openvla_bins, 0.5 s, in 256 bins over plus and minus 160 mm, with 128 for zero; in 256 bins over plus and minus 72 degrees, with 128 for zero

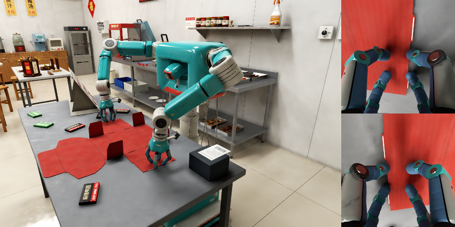R -384 39 1416, 11 97 20, -19 22 -96, 35, tips 0 -25 123, 24 0 123, 0 24 123, -26 0 123. L -55 205 965, -10 87 48, 98 17 -11, 35, tips 0 25 124, 24 0 123, 0 -24 123, -27 0 124. Base. Camera 547, -1 -94 -35

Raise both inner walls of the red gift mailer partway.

126 124 128 109 133 115 73 128 128 128 128 128 128 128 128 128 130 128 128 130 126 125 147 123 140 72 128 128 128 128 128 128 128 128 128 130 128 128 128 128 128
